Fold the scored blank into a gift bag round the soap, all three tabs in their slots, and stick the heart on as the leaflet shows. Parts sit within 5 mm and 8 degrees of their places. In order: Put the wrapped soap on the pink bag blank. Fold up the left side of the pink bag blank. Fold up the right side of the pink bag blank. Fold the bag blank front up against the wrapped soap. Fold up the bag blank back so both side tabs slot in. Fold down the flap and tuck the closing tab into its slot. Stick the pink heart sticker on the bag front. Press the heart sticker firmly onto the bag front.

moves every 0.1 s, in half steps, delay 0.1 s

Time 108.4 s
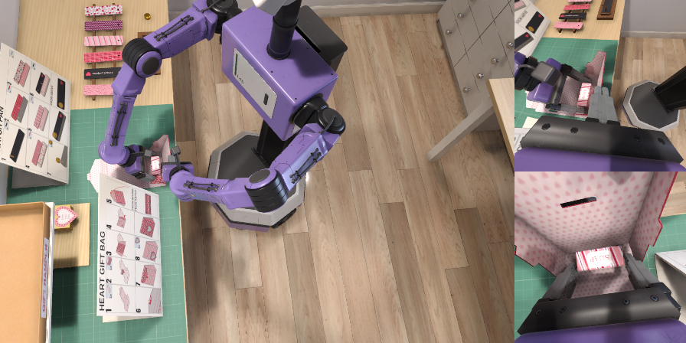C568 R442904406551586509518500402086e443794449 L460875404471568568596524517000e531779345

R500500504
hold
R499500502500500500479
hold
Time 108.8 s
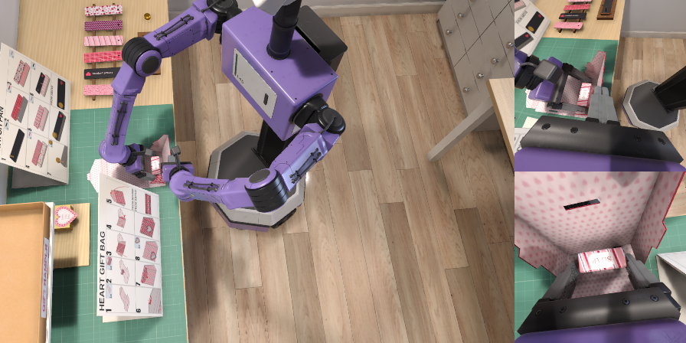C568 R443904407551586509517500402086e443793449 L460875404471568568596524517000e531779345

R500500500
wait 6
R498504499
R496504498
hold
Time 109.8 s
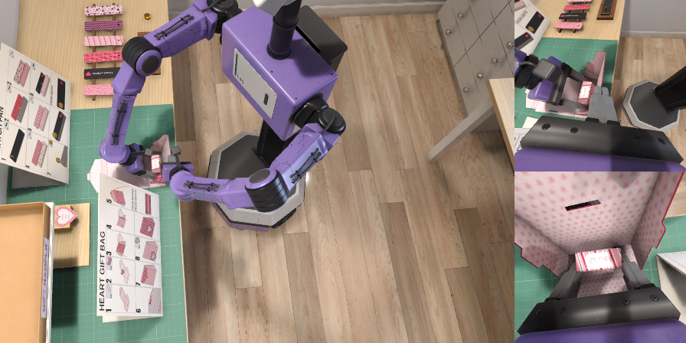C568 R443904407551586509517500402070e443793449 L460875404471568568596524517000e531779345

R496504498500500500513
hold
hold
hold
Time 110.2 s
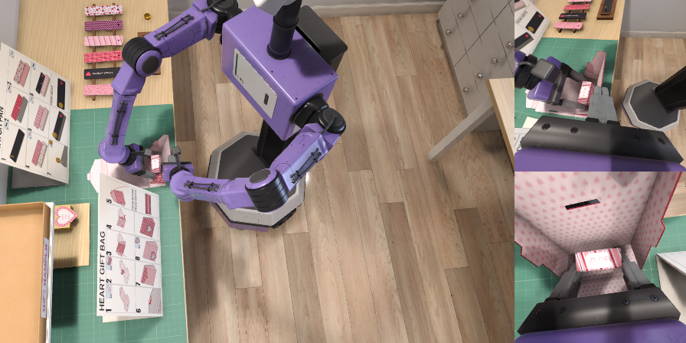C568 R442904407551585509518500402070e443794449 L460875404471568568595525517000e531779345

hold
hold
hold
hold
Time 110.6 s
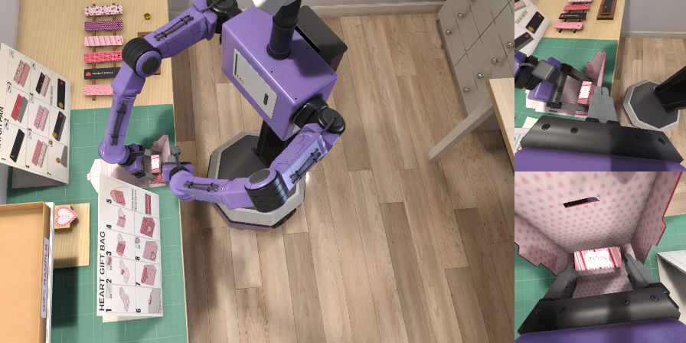C568 R442904407551586509518500402083e443794449 L460875404471568568596524517000e531779345

hold
hold
R500500500500500500481
hold
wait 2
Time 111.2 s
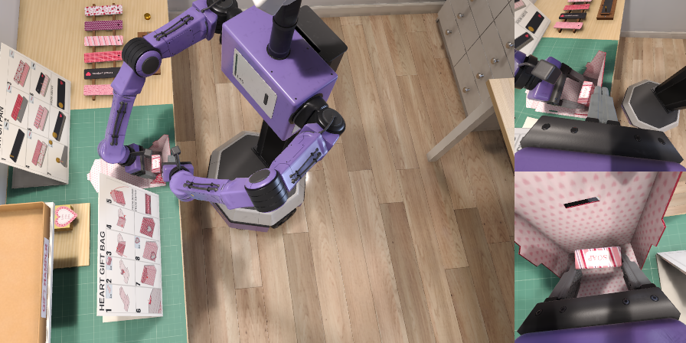C568 R442904407551586509518500402071e443794449 L460875404471568568596524517000e531779345

hold
R500500500500500500492
hold
hold
R498500499
R496500498
R494500498
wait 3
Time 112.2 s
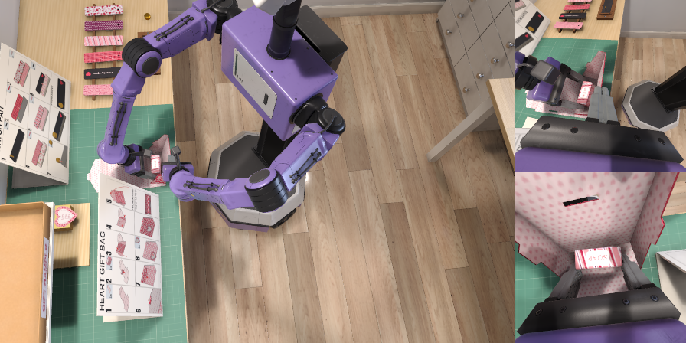C568 R442904407551586509518500402071e443794449 L460875404471568568596524517000e531779345

R500500500498500499511
hold
hold
R500500500500500500500
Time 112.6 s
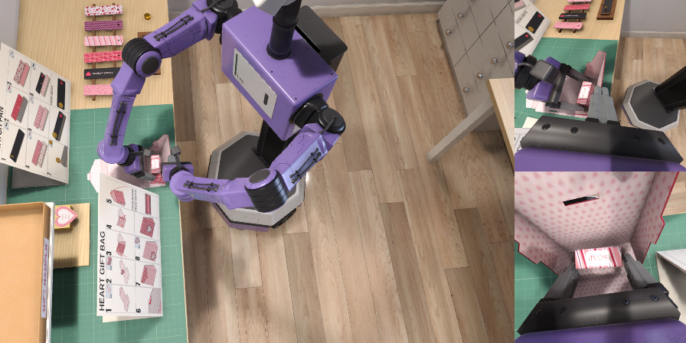C568 R442904407551586509518500402082e443794449 L460875404471568568596524517000e531779345

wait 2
R487496499
R467488495
R449480493500502500500
R437476495500506500500
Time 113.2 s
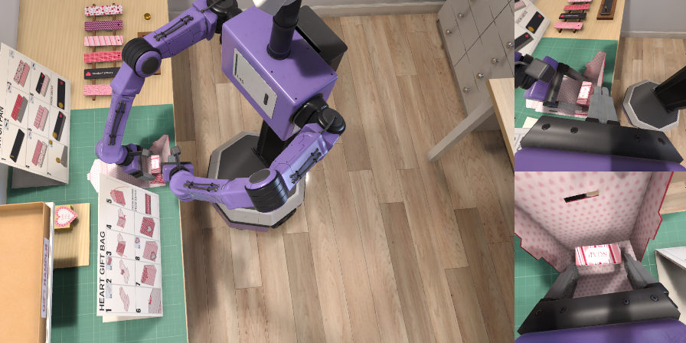C568 R439903406551586509518500402082e443795449 L460875404471568568596524517000e531779345

R436474501500516496500 L497502501502500496500
R441476512499528493500 L493502501501500492500
R447476521500540489500 L485500500502500486500
R453478523499548487500 L475498498504500476500
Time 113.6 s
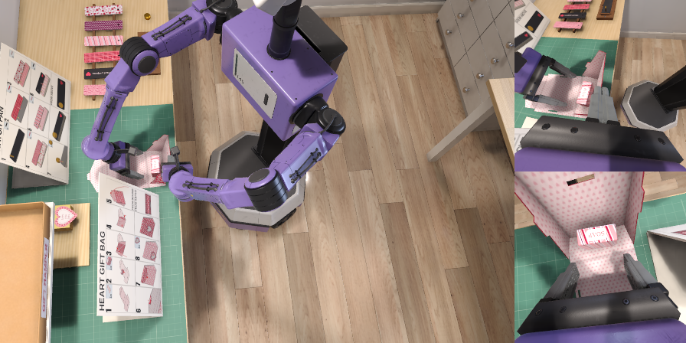C568 R430899406553585504509500400082e441797452 L460875404472568568596523517000e531779346

R460482522500552485460 L465498496504500469500
R466486518500552485460 L459498495507500464500
R472488514502552486460 L457500494505500463500
R476492511501552487460 L459502495505500463500
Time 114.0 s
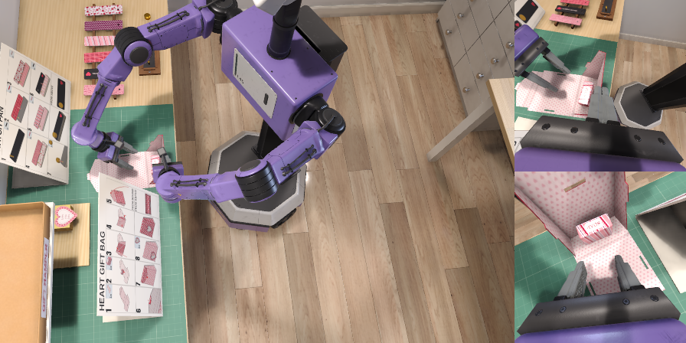C568 R423896410559580487479500402042e435796461 L454874403484569570598505517000e523779353

R480494511503552488460 L463502495505500467500
R480498511503552488463 L467504497504500471500
R478498515503554488500 L473504497503500477500
R473502521503554488500 L481504498503500482500
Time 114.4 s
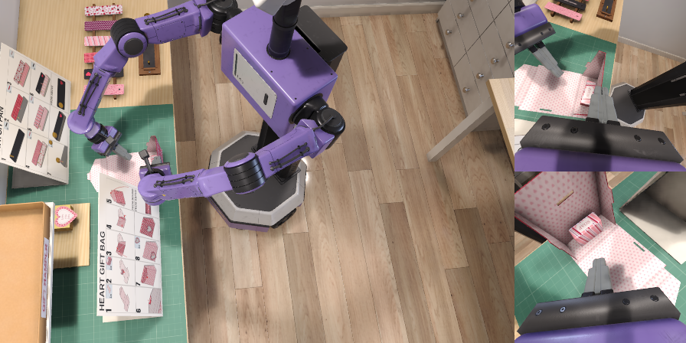C568 R421896411559577474456503410000e432794465 L449874402495569572598490517000e518783358

R468504528500554489500 L487504499
R462508532500552489500 L494504499501500494500
R456512536499552491500
R452518536499554491500
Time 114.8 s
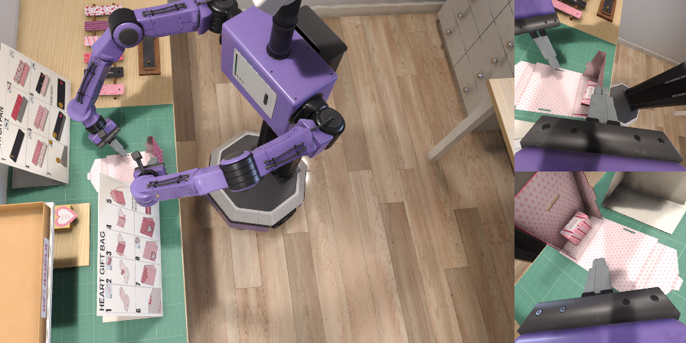C568 R416896415553574459433507426000e430793473 L447874401499569573597484517000e515787361

R450524535499554491500e487514546
R447528532499554491500e490518539
R447534527499554491500e492524534
R446538525499554491500e491532537
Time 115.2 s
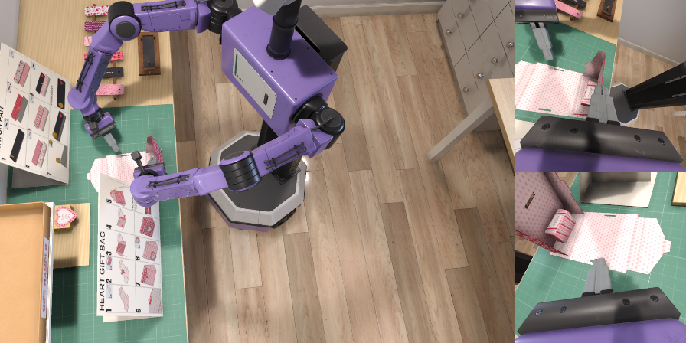C568 R407900421542571443414511451000e427796482 L447875401499569573597484517000e515787361

R455536520499544493500e495532533
R470524513498530495500
hold
R495504502 L502502501
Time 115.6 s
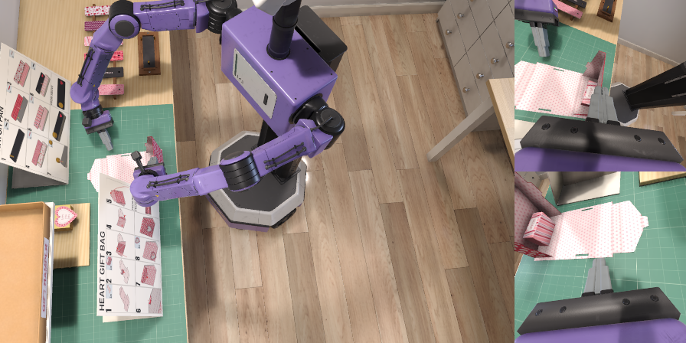C568 R402905423533569436406514468000e426799485 L447875401499569573597484517000e515787361

hold
hold
hold
L503500493509500499500
R502500501 L505496483517500501500
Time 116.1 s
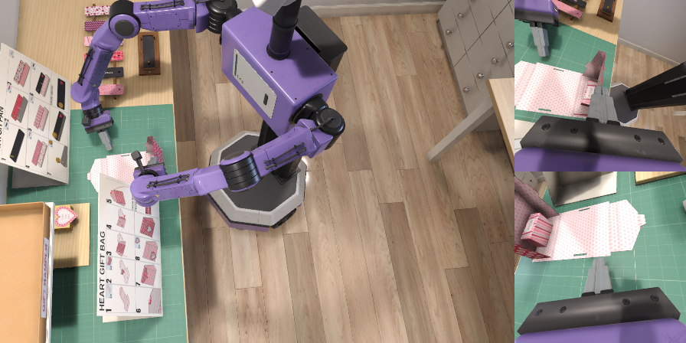C568 R401905423532569435406514469000e426800486 L447874401499569573597484517000e515787361

R503500499 L506492470527500503500
R502500494 L508492462533500505500
R501500492 L508492460533500505500
R502500490 L507494464531500504500
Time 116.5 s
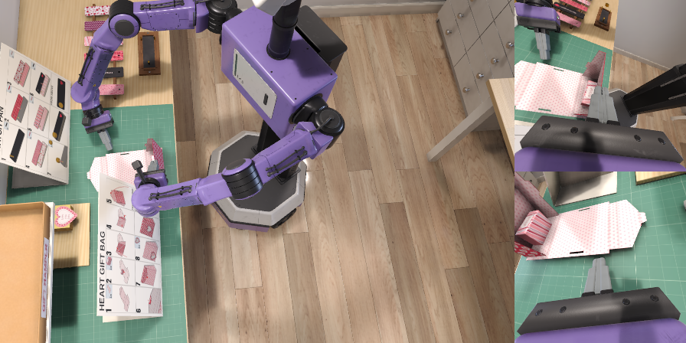C568 R401905423532569435406514469000e426800486 L448873396497557582598484514000e518794355

R501500492 L507498475
hold
L502500494
hold
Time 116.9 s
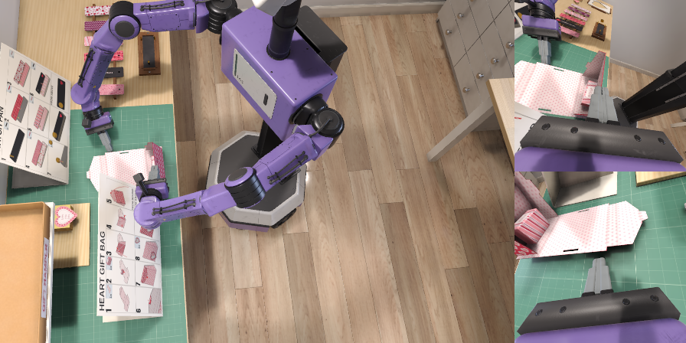C568 R402905422532569435406514469000e426800485 L448873393497549587598484513000e519798353

L501500498500500500500
hold
R501500498
R502500490
R504500480
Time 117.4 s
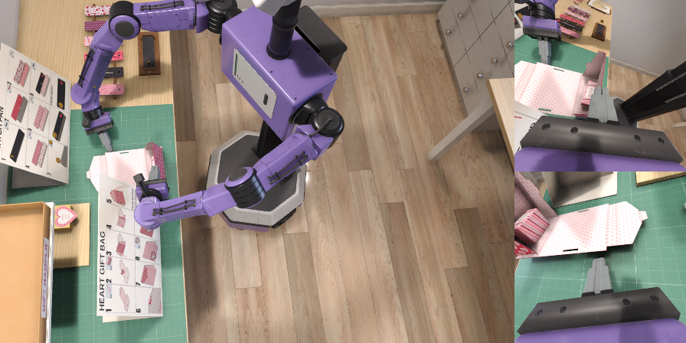C568 R402905422532569435406514469000e426800485 L448873393497549587598484513000e519799353

R505500474
R506498472 L499502502498500499500
R504494480 L497502512490500498500
R505488489 L496504524480500496500
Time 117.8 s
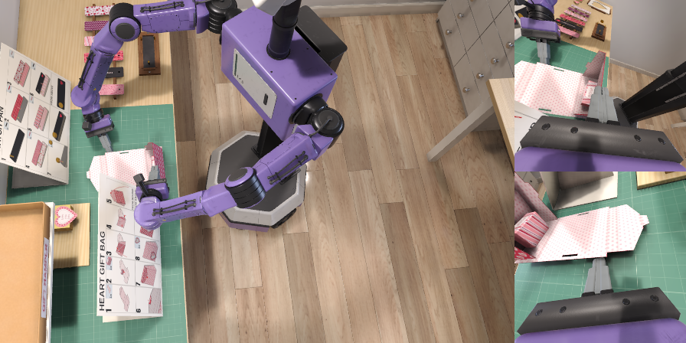C568 R402905419532569435406514469000e427800483 L448873393497549587598484513000e519799353

R507480499 L496506535472500494500
R513474506 L495508541467500495500
R520466509 L494510539469500496500
R525460508 L497510533474500495500
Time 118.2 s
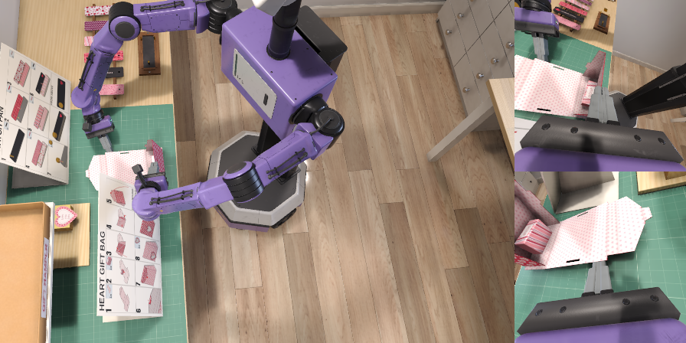C568 R403903418532569435406514469000e427798483 L447873397498559580598484515000e517792356

R533454510 L498508521
R538448508
R545446506 L500502504
R551446507 L501502503500502500500
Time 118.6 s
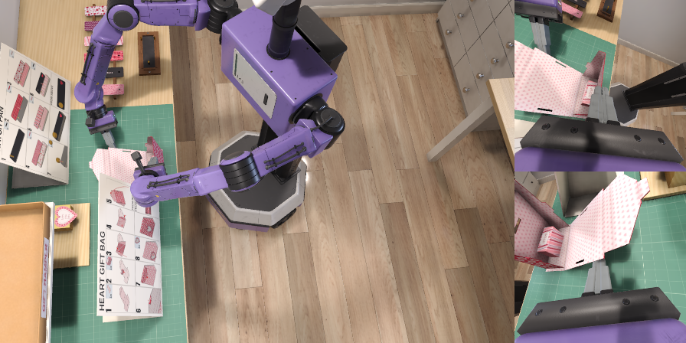C568 R407896419531569435406514469000e427790487 L447875401499569573597484517000e515787361

R555452508
R557456509
R543470507
R527482503
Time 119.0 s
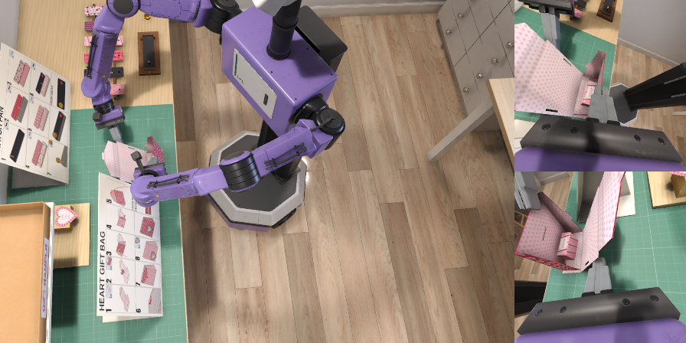C568 R415889421531569435406514469000e428780491 L447875401499569573597484517000e515787361

hold
hold
hold
hold
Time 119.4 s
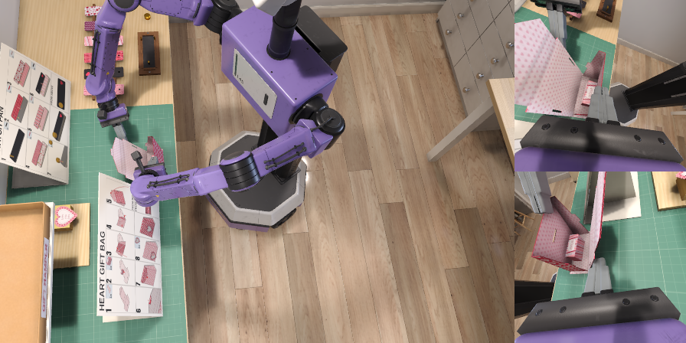C568 R418886421532569435406514469000e429778493 L447875402499569573597484517000e515787361

L507502503498500504500
R498502499 L514502504499500508500
R487510499 L522500505497500516500
R475520498 L530500506497500523500
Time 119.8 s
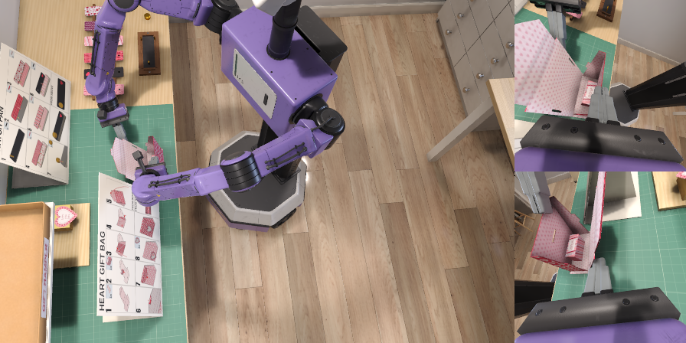C568 R418886421532569435406514469000e429778493 L448874402497569573598486517000e515786360

R460532496 L538502508496500531500
R450540494 L546504509494500534500
R449548491 L550506511493502541500
R451554492 L554510510493502543500
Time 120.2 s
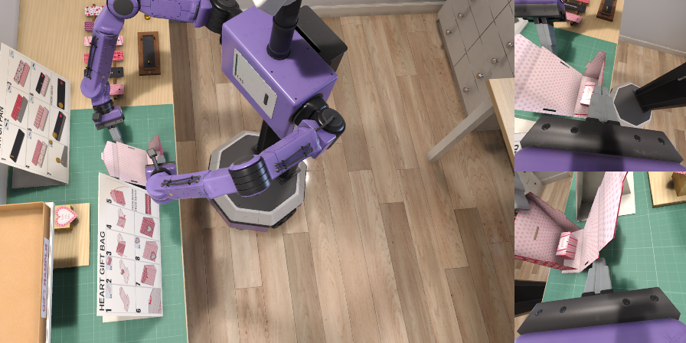C568 R413891420532569435406514469000e428782490 L453874403486569571598502517000e521780355

R456558492 L554512510493502543500
R462558497 L553516509493500543500
R470542513 L552520511493500543500
R480518531502500501500 L550522511493500543500
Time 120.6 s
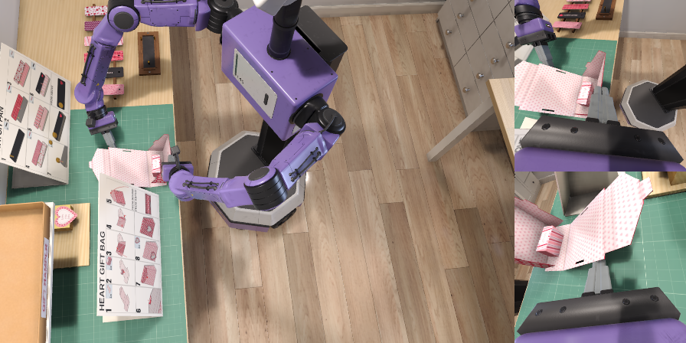C568 R406900420532569435406515469000e426795486 L462876404468567567594529516000e533779344

R496488546508504501500 L550524510494502543500
R513466551516508503500 L547528512494502543500
R535450545526514505500 L545530511494502543500
R553442534532516507540 L544532510494500543500
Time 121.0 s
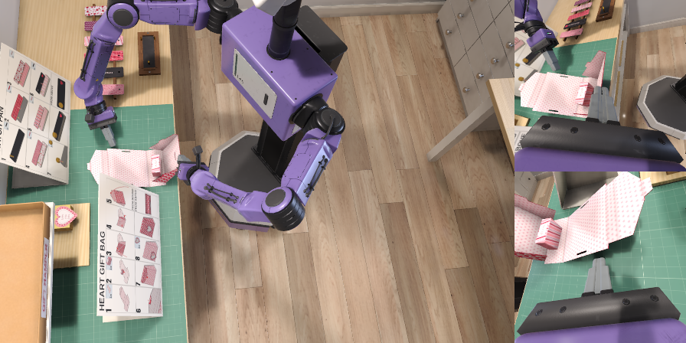C568 R406897427529573438405515473000e427787489 L469879406453561564585551514000e546791333

R569440512533516510540 L544532508494500543500
R576444491528514512540 L543534506494500543500
R578452470520510513519 L541536505494500543500
R578460455513506516500 L538538503494500543500
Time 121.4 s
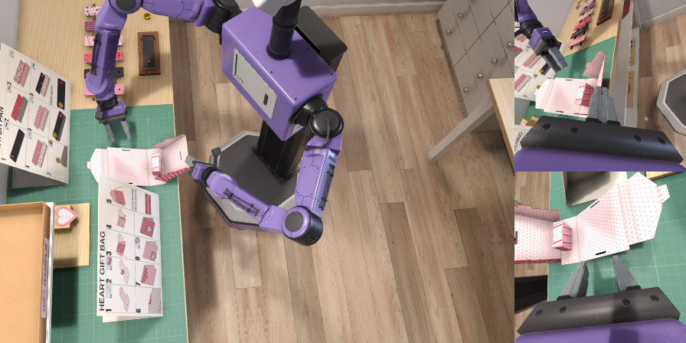C568 R415890427521582447403514482056e431773488 L475883407442552563573567512000e558805329

R579468447506504518500 L535542504493500543500
R584480447501504518500 L534544502493500543500
R590496452498506514500 L530544500492498540500
R593510460500506511500 L527540498493498536500
